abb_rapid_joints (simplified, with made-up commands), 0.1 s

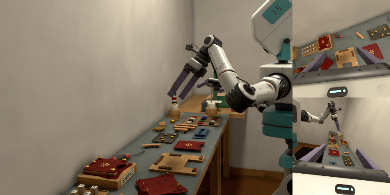R joints 43 23 -13 87 -66 86 -64, 487 -55 1092, -10 99 -7, 98 11 15, 128. L joints 10 88 36 125 -99 112 34, 374 478 1135, 50 31 -81, 21 -95 -23, 128. Torso joints 328. Base. Camera -331 1575 1338, 61 -77 -16, -79 -62 -4
T_ROB_R: MoveAbsJ [42.8,23.3,-13.1,87.4,-65.7,85.9,-63.5], v10, fine, tool0;
T_ROB_R: g_MoveTo 128.0;
T_ROB_L: MoveAbsJ [9.6,88.1,36.0,125.4,-99.1,112.0,34.0], v10, fine, tool0;
T_ROB_L: g_MoveTo 128.0;
Set_torso [328.3];
Set_base [0.0,0.0,0.0];

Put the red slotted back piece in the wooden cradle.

T_ROB_L: MoveAbsJ [8.1,85.8,35.3,123.8,-102.8,115.1,34.7], v200, fine, tool0;
